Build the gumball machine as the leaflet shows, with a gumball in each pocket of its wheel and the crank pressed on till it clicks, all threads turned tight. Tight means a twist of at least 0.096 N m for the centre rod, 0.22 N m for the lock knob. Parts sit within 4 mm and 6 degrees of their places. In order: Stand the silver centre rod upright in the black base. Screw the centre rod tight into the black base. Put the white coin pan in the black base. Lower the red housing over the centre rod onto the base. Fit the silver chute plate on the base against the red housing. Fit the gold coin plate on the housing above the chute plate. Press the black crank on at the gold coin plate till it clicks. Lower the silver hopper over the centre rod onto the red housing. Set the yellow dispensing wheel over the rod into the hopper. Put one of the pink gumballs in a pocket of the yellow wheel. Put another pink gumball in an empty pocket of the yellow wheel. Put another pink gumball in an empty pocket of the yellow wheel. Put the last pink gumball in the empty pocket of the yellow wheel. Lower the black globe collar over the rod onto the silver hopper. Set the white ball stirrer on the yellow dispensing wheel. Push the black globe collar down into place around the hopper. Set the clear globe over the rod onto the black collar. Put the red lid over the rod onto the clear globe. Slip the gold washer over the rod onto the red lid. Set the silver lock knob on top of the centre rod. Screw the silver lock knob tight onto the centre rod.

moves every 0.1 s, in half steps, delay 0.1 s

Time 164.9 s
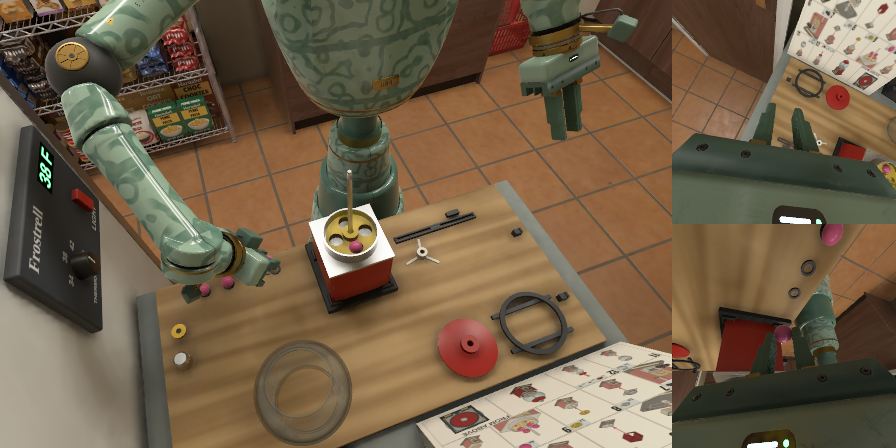C557 R466667340525587544413500549023e413588369 L588620368531582452416500446024e624541429

R554446484500432500500e582480453
R554446484500430500500e587480457
R553452486500430500500
R554456488499432502500
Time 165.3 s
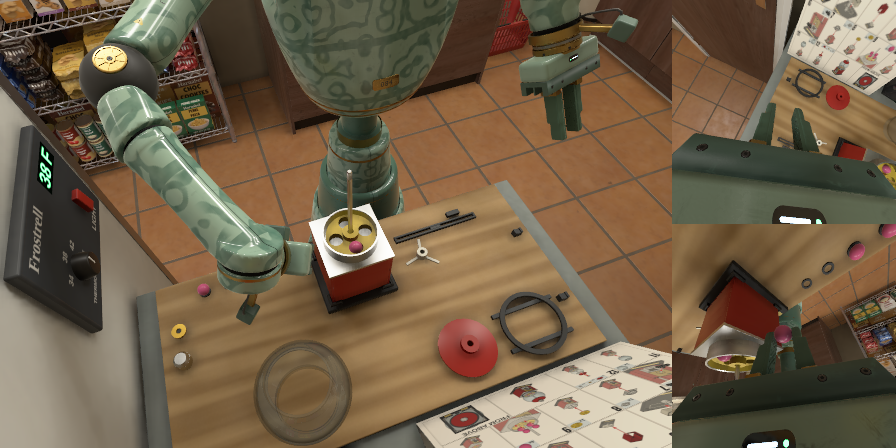C557 R477656336501586550400500501023e431584360 L588620368531582452416500446024e624541429

R556460491499432502500
R559468494500432500500
R559474498500430500500
R558482502498432499500
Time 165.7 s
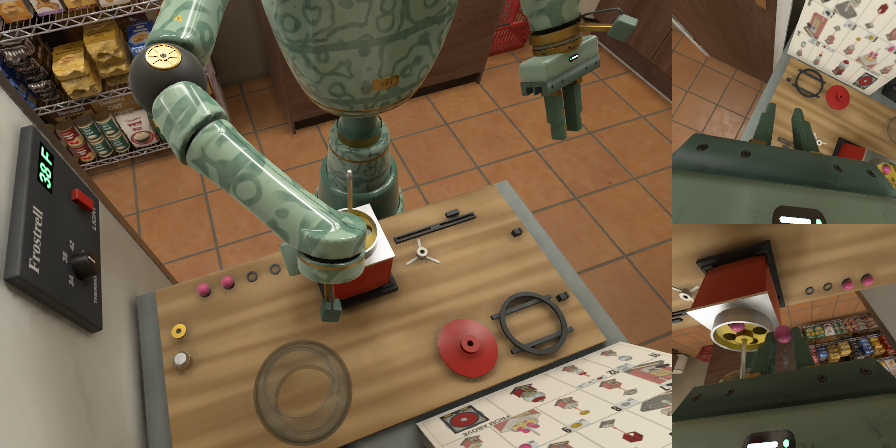C557 R489649335476586545412500453023e449582357 L588620368531582452416500446024e624541429

R559488506498432499500
R556494514500432500500
R553496519500432500500e553498505
R547498524500432500500
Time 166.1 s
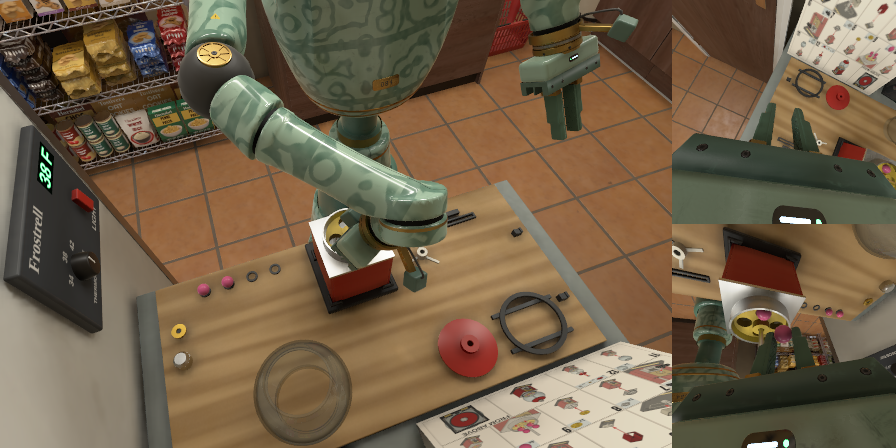C557 R501647337458586528445500417023e463582357 L588620368531582452416500446024e624541429

R541500528500432500500
R533500536500432500500
R525498540501432498500
R518496543500432500500
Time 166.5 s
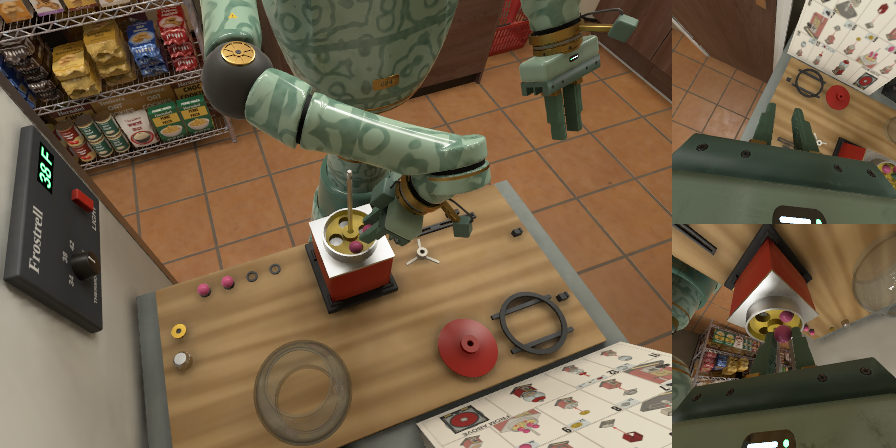C557 R508647343450587504492500400023e467583358 L588620368531582452416500446024e624541429

R511496544500436500500
R507496536500448500500
R505496525500464500500
R500498513500482500500
